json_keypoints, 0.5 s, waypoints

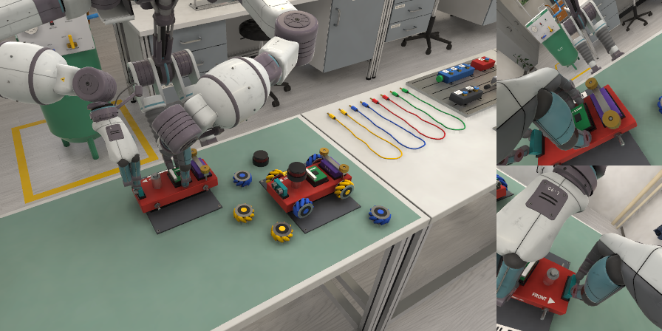R 567 -338 106, 1 1 -100, 100 -10 1, 3, tips 22 41 153, 24 75 155, 8 54 93. L 566 -215 76, 0 0 -100, 100 -1 0, 57, tips 21 -19 153, 33 -96 154, 9 -96 154. Base. Camera 1369 -455 780, -67 38 -64, 50 86 -1
{"right": {"points": [565.9, -339.7, 226.0, 555.8, -337.3, 105.9, 578.8, -339.5, 106.1], "thumb": [21.9, 41.2, 152.9], "index": [23.7, 75.1, 154.7], "middle": [8.2, 54.2, 93.0]}, "left": {"points": [565.9, -215.2, 195.6, 604.5, -215.1, 75.7, 527.5, -214.1, 75.6], "thumb": [21.0, -18.8, 152.9], "index": [33.2, -96.0, 154.4], "middle": [9.2, -96.4, 154.0]}, "base": [0.0, 0.0, 0.000]}

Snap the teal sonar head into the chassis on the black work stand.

{"right": {"points": [564.6, -342.1, 206.9, 553.4, -340.1, 86.7, 580.5, -342.7, 87.2], "thumb": [21.0, 39.4, 153.9], "index": [22.7, 79.1, 155.7], "middle": [8.2, 54.1, 93.0]}, "left": {"points": [568.2, -215.1, 187.7, 606.5, -214.9, 67.7, 530.1, -213.8, 67.6], "thumb": [21.4, -19.5, 153.0], "index": [33.4, -96.0, 154.6], "middle": [9.2, -96.9, 154.3]}, "base": [0.0, 0.1, 0.000]}
